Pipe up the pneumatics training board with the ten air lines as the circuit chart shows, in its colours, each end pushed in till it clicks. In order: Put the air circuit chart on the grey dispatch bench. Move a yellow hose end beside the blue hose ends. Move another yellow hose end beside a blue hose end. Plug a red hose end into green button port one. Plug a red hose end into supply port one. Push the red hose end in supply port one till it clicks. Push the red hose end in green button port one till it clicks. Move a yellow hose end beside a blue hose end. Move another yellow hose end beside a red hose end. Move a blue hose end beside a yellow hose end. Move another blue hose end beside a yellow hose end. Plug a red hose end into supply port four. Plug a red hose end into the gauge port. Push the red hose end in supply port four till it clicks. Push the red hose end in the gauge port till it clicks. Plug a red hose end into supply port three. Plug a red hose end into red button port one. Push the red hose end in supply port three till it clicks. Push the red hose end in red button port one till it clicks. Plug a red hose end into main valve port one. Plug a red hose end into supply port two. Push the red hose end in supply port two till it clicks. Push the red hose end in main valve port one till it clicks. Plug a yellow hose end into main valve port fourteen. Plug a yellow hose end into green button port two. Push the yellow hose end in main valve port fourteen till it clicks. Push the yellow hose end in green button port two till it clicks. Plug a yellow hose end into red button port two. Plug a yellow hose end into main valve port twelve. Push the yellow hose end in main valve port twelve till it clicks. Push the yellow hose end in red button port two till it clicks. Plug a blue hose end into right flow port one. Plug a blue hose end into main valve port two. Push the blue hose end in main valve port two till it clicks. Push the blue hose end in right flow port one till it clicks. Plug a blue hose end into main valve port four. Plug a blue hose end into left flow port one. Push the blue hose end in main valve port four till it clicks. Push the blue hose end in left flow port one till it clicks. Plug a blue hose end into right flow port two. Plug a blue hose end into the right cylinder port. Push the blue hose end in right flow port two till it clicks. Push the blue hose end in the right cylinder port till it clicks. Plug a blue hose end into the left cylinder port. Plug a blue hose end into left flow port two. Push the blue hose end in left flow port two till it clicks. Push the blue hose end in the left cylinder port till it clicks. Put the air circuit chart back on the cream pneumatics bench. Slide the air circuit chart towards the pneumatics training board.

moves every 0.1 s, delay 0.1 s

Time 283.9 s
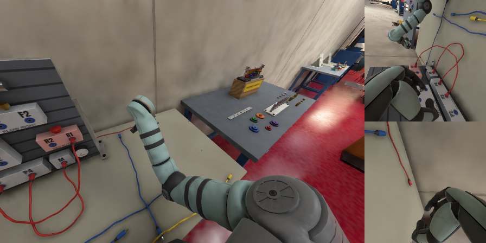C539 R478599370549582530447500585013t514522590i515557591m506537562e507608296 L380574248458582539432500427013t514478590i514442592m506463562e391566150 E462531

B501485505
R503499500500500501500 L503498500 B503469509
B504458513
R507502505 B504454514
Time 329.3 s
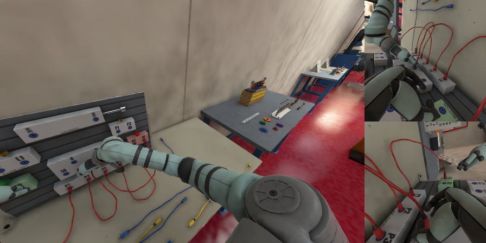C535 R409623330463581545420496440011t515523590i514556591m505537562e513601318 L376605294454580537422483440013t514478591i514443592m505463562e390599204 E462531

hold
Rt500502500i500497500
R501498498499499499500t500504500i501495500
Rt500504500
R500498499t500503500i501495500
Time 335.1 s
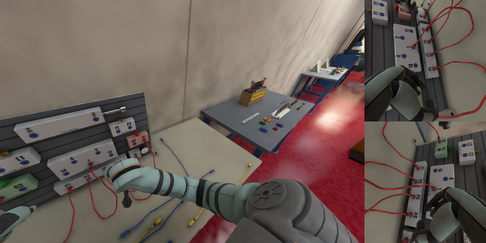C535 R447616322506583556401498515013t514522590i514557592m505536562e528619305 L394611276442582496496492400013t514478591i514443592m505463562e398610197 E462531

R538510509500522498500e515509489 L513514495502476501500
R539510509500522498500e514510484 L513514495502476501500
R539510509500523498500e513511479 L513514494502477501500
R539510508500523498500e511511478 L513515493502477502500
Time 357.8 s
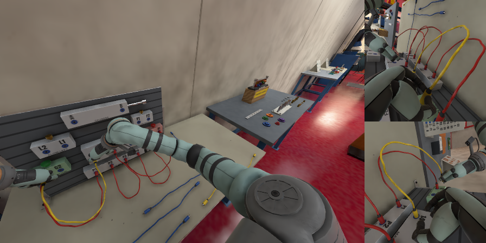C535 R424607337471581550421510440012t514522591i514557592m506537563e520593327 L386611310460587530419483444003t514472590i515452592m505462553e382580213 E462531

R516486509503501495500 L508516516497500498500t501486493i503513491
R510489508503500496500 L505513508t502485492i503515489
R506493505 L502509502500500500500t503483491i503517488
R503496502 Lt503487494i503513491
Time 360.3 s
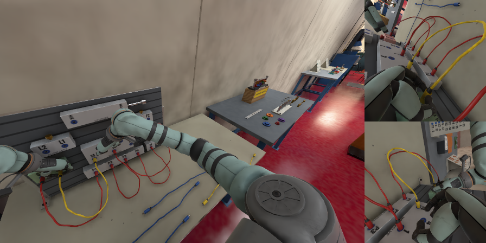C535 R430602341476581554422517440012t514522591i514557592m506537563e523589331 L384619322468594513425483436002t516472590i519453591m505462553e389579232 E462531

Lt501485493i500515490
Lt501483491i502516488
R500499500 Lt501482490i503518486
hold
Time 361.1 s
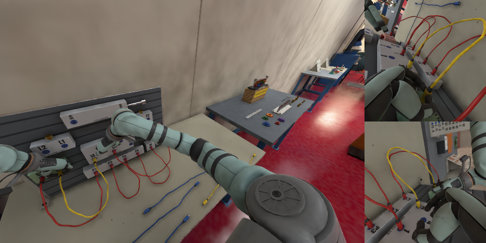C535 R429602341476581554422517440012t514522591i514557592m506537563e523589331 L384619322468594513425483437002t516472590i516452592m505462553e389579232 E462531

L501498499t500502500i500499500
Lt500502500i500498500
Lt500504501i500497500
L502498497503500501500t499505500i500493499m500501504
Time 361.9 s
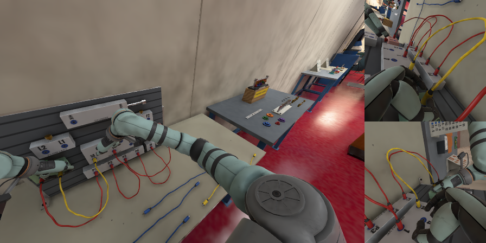C535 R430602341476581554422517440012t514522591i514557592m506537563e523589331 L385619321467591525424490436012t515478590i515444591m505462557e387583224 E462531

L503499493516503501500m500501504
L503499496510502501500m500500502
hold
L501499500501500500500
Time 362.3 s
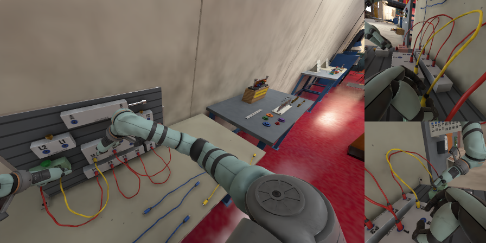C535 R430602341476581554422517440012t514522591i514557592m506537563e523589331 L387619319467582547420503440011t515477590i514444591m505463562e388592214 E462531

hold
hold
L502498498t500495500i501505500
hold
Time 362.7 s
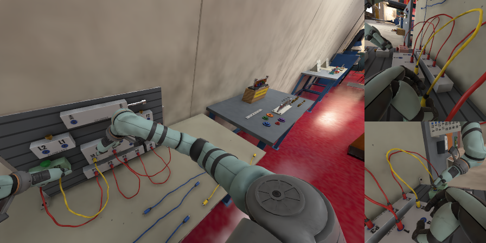C535 R430602341476581554422517440012t514522591i514557592m506537563e523589331 L387619319468582548420504439011t515477590i514444591m505463562e388592213 E462531

hold
L502499500i500505500
L501499501i500505500
L500498501t500499500i500505500
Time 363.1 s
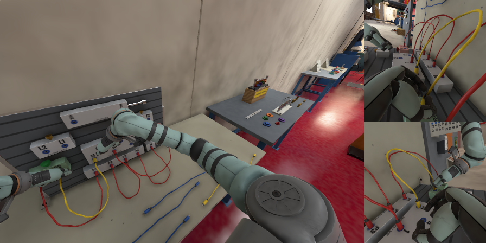C535 R430602341476581554422517440012t514522591i514557592m506537563e523589331 L387619319468582548421504439004t515472590i515449591m505463562e388592214 E462531

L500498501t500498500i501505500
L500498502t500497500i501505500
L500497502t500501500i500501500
Lt500497498i500503498
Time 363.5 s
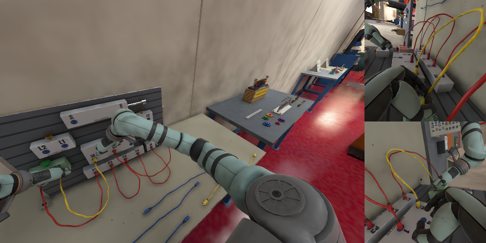C535 R430602341476581554422517440012t514522591i514557592m506537563e523589331 L387619319468582548421504439001t515472591i516454592m505463562e388592215 E462531

L500497502t500494496i501505496m500500497
L500496503t500492496i501507496
hold
Lt499491496m500500497
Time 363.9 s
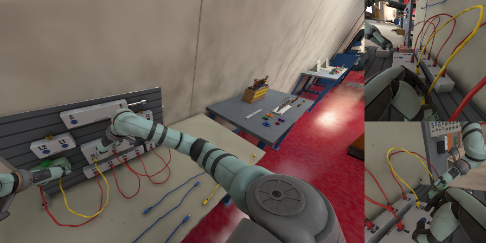C535 R429602341476581554422517440012t514522591i514557592m506537563e523589331 L387619320468582548420504439001t516472590i516454591m505463559e387591216 E462531

hold
Lm500500497
hold
Lm500500498
L498498502
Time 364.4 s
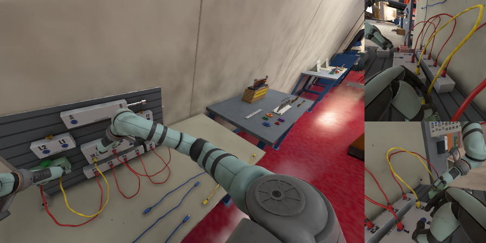C535 R429602341476581554422517440012t514522591i514557592m506537563e523589332 L387619320467582548420504439001t516472590i516454591m505463556e387591216 E462531

L497498503m500500498
L495498505
L494499506
L493499507500500500500t499491496m500499499
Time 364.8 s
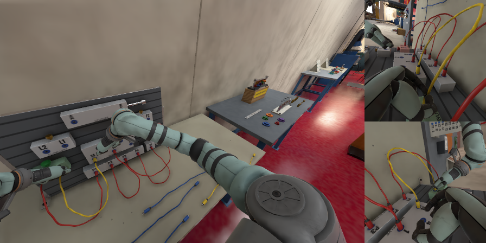C535 R429601342476581554422517440012t514522591i514557592m506537563e522589332 L385618321468582548420504440001t516472590i516454591m505463554e387591217 E462531

L493500506
hold
hold
hold
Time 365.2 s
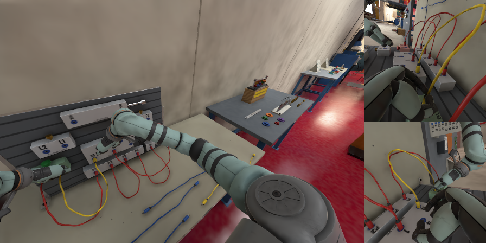C535 R429601342476581554422517440012t514522591i514557592m506537563e522589332 L385619322468582548420504440002t517472590i516454590m505462553e387591218 E462531

L496498503
L497498502t499494497i501504498m500501501
L499499501t498500499i499496500m500501505
L501499500t498504500i499491501m500500507
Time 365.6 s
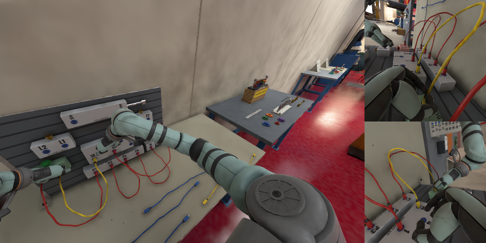C535 R429602342476581554422517440012t514522591i514557592m506537563e523589332 L385619322468582548420504440001t517472590i516454590m505463555e387591217 E462531

Lt497505501i498490502m500499506
L502498499t497506502i499491502m500500505
L502496498t497506501i500497500
L502494498t499503501i500499500
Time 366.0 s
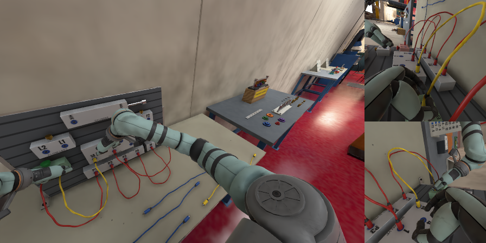C535 R430602341476581554422517440012t514522591i514557592m506537563e523589331 L386618321468582548420504439012t514478591i514444592m505463562e388591216 E462531

L503489496t500500499
L505485494
L505485494
L504488495t500499500
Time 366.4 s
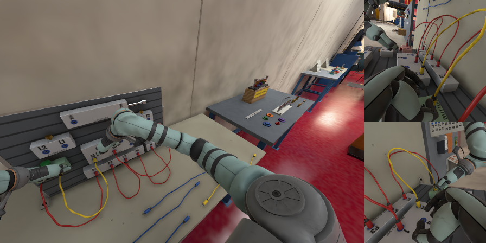C535 R430602341476581554422517440012t514522591i514557592m506537563e523589331 L388614319468582548420504440012t514478590i514444592m505463562e386589214 E462531

hold
L501497499
hold
hold
R505496494500503500500 L506495494500497500500t500501500i500499500
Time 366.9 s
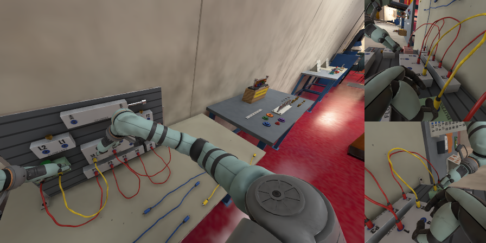C535 R430602341476581554422517440012t514522591i514557592m506537563e523589331 L388612318468582548420504440011t514477590i514444592m505463562e386588214 E462531

R510492488500507501500 L511492488500493500500
R517489481500512501500 L516489479499488500500
R524489478499516502500 L521488473499483500500e497502481
R531494485499520502500 L521493471499478501500e501507483
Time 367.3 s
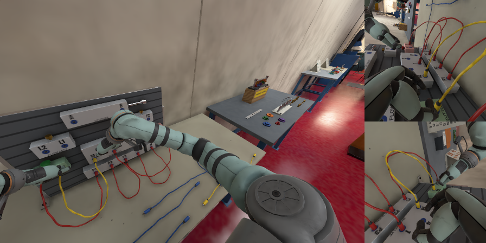C535 R435599335483581557414516452012t514522591i514557592m506537563e527589332 L393609312461582542430503429013t514478590i514443592m505463562e384588206 E462531

R537502495499522502500 L518498472499475501500e504510488
R540510507500522502500e528513498 L513504475499474500500e506514493
R542516517500522502500 L509510478499474500500
R544519521500523502500 L507513479499474500500
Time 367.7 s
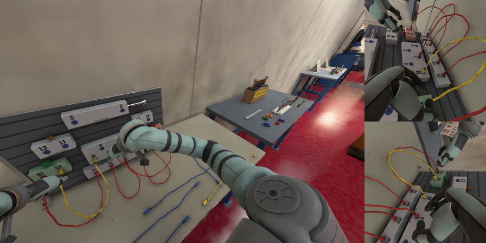C535 R451601335498581559402511481012t514522591i514557592m506537563e539594332 L398610300448582524461502408013t514478590i514443592m505463562e386594203 E462531

R544519521501523502500 L506512479499474500500
R544519521501522502500 L507512478499473500500
R544519521501522502500 L507512477499473501500
R544518521501523503500 L506512478498473501500
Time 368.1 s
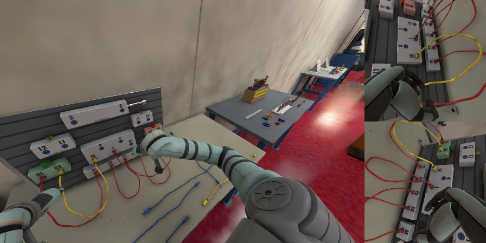C535 R471610345515581557401507515012t514522591i514557592m506537563e556599328 L401616289444583502500502400013t514478590i514443592m505463562e393604204 E462531

R544518522501523503500 L506512478498473501500
R545519522501522502500 L506512478498473501500
R544519521501522501500 L506512478498474500500
R541517520501521502500 L505512480498476500500
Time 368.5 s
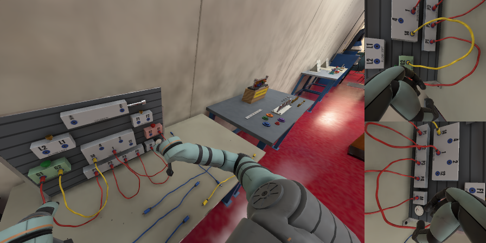C535 R488618353527581552410503543012t514522591i514557592m506537563e567601324 L402621280447583482534501406013t514478590i514443592m505463562e404615206 E462531

R536515518501519502500 L504511482498478501500
R527511513501514501500 L503508486498484501500e537517504
R517507508501509500500 L502506490498490501500e526511502
R508502503 L502503495499495501500
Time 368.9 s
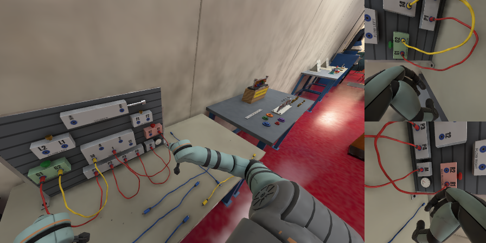C535 R503625360538582543425500566012t514522591i514557592m506537563e576603318 L404625272455582465562500421013t514478590i514443592m505463562e422626208 E462531

hold
hold
hold
L500499498
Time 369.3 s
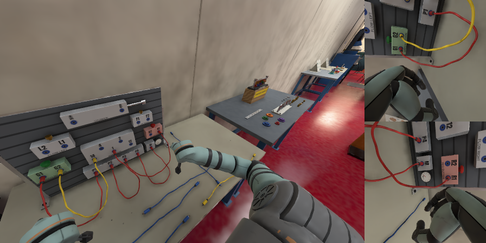C535 R505626361539582542427500568012t514522591i514557592m506537563e577603318 L405626271456582462565500424013t514478590i514443592m505463562e426627208 E462531

hold
hold
R499498498
hold
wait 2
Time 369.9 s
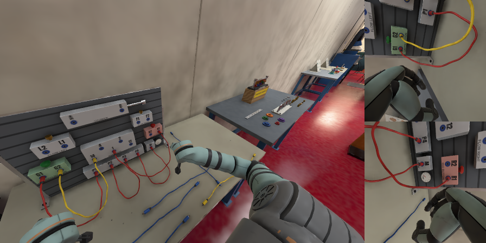C535 R505625361539582542427500568012t514522591i514557592m506537563e577603318 L405626271456582462565500424013t514478590i514443592m505463562e426627208 E462531

B499499500
B497494500
B493486500
R503499500 L503497500500500500500 B490478500
B486471500
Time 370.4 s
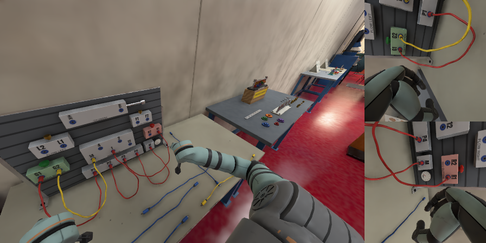C535 R506625361540581542427500568012t514522591i514557592m506537563e580603318 L405627271457582462565500424013t514478590i514443592m505463562e430627209 E462531

B483464501
B480458501
B478453500
B476449500
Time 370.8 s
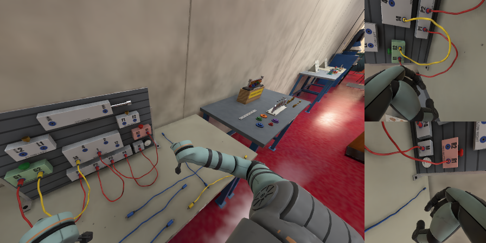C535 R505625361540581542427500568012t514522591i514557592m506537563e580603318 L405626271457582462565500424013t514478590i514443592m505463562e430627209 E462531

B473444501
B472441501
B471439500
B470437500
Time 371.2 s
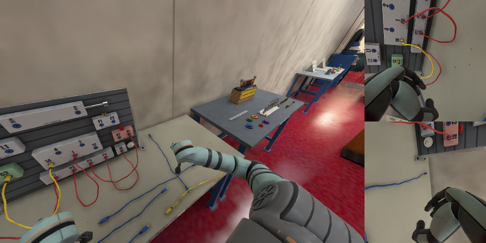C535 R505625361539581542427500568012t514522591i514557592m506537563e581603319 L405626271456582462565500424013t514478590i514443592m505463562e430627209 E462531

B470437500
B470438501
B471440501
B472441500
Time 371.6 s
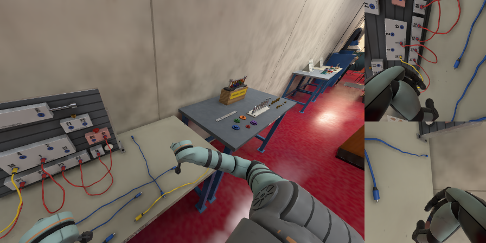C535 R505626361539582542427500568012t514522591i514557592m506537563e580603318 L404626271456582462565500424013t514478590i514443592m505463562e429627209 E462531

B474444500
B476449501
B478454501
B481459500
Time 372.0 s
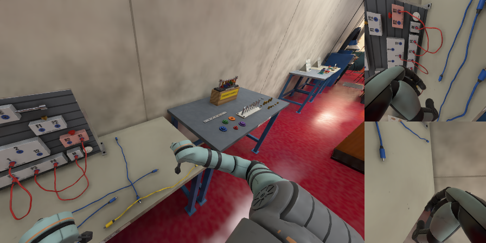C535 R504626361539582542427500568012t514522591i514557592m506537563e578603318 L404626271456582462565500424013t514478590i514443592m505463562e427627208 E462531

B483465500
B486472500
B490479500
B494487500
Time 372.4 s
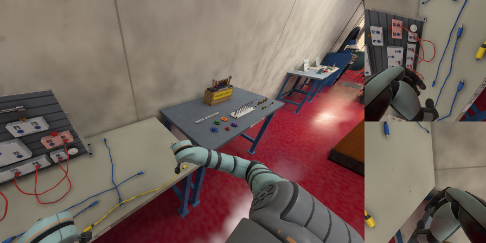C535 R504626361539582542427500568012t514522591i514557592m506537563e576603318 L404626271456582462565500424013t514478590i514443592m505463562e425627208 E462531

B497494500
hold
hold
hold
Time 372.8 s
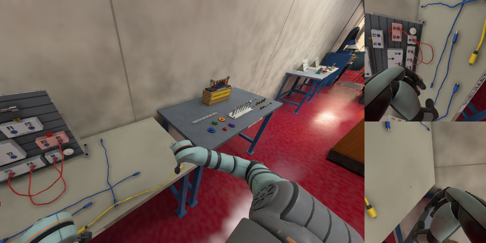C535 R504626361539582542427500568012t514522591i514557592m506537563e576604318 L404626271456582462565500424013t514478590i514443592m505463562e425627208 E462531

hold
R502503499 L503502503
R502509499 L504508507
R502517499 L505515513e502500505
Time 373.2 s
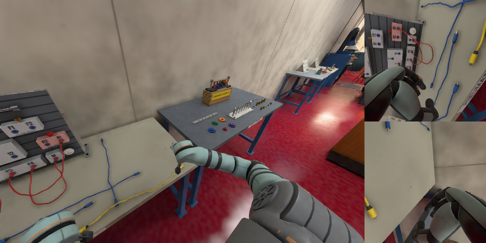C535 R505626361539582542427500568012t514522591i514557592m506537563e577603318 L405627272456582462565500424013t514478590i514443592m505463562e426627208 E462531

R503523498 L507521518
R505528498 L509526521
R505531498 L509529522
R505530498500500501500 L508530519
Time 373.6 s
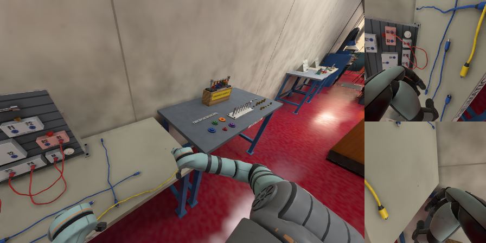C535 R507639361540581542427500568012t514522591i514557592m506537563e580606314 L408638281456581461566500425013t514478590i514443592m505463562e426625213 E462531

R504526498 L506527515e492494508
R503519498 L504521509
R501511498 L502513504
R501504498 L501506501
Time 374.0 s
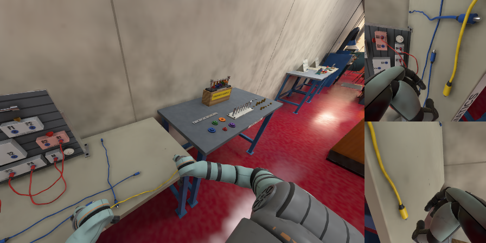C535 R508649361539582542427500568012t514522591i514557592m506537563e581607311 L411649287456581462566500424013t514478590i514443592m505463562e424624216 E462531

hold
hold
hold
R499502499 L500503499
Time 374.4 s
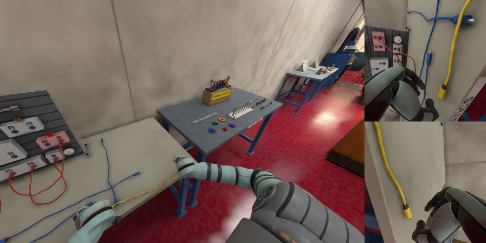C535 R509650361539582542427499568012t514522591i514557592m506537563e581607311 L411650288456582462565500424013t514478590i514443592m505463562e424624216 E462531

R498507498 L500507500501501500500
R498511498499499500500 L500511500501502500500
R499513498 L500514499
R499512498e497502501 L500513499
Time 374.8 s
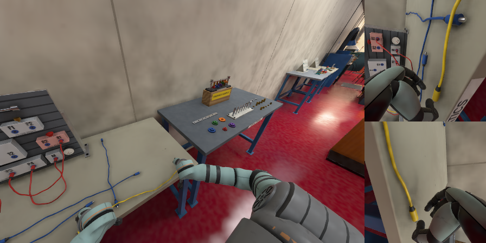C535 R508655361539582542426500568012t514522591i514557592m506537563e580608310 L411655288456582463564500423013t514478590i514443592m505463562e423624215 E462531

R499511499e497501501 L500510499
R500507499 L500507499501501499500
R500503499 L500504499
L500501499500500500500
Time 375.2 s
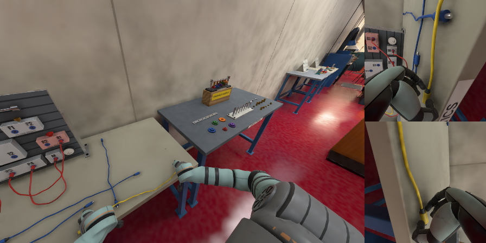C535 R508659361539582542426500568012t514522591i514557591m506537563e579609310 L411659288456582464563501423013t514478590i514443592m505463562e422623215 E462531

L501500499
R500499499
Ri500501500
Rt501503500i500498500 Lt500497500i500503500
R500498499t501505500i501495500 L500499499t501495500i501505500
R500497499 L500498499
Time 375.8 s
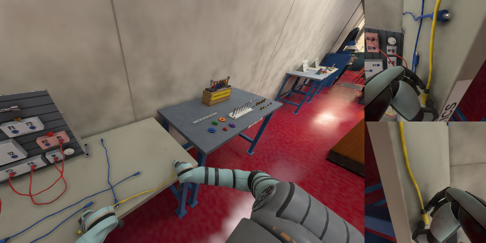C535 R508660361539582542426500568012t514522591i514557591m506537563e579609311 L411659288456582464564501423012t514478590i514443592m505463562e422623215 E462531

Ri500495500 Li501505500
Ri500495500 Li500505500
Rt500501500i500495500 L500498498t500499500i500505500
Rt500502500i500497500 Lt500499500i501505500
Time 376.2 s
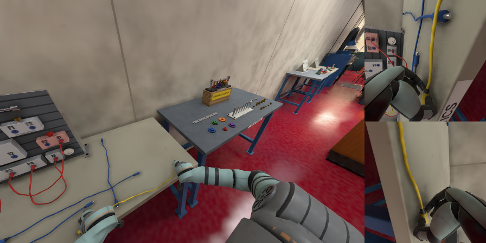C535 R508659360539582542426500568004t515527591i515550592m506537563e579609310 L411659288456582464564500423005t515473590i515449592m505463562e422623215 E462531

Rt500500499i500499499m500500499 Lt500501499i500501499
Rt500503497i501496497m500500497 Lt500498498i500503498m500500499
Rt501506496i502494496 Lt501494497i501505496m500500497
Ri501494497m500500497 L500498499i501506497
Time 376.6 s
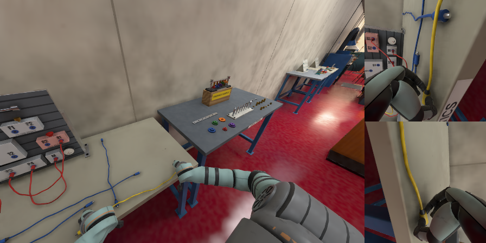C535 R508659360539582542426500568004t515527590i515549591m506537562e579609310 L411659288456582464564500423005t515474590i515451591m505463562e422623215 E462531

R500495499t501507498i501493497m500500497 L500495499t501493497i501507497m500500497
R498491498 L499491499500501500500m500500497
R494485495500497499500m500500497 L498486499500504499500t500493497e491496498
R488480492500492498500 L496481498499508499500m500500497e484494496
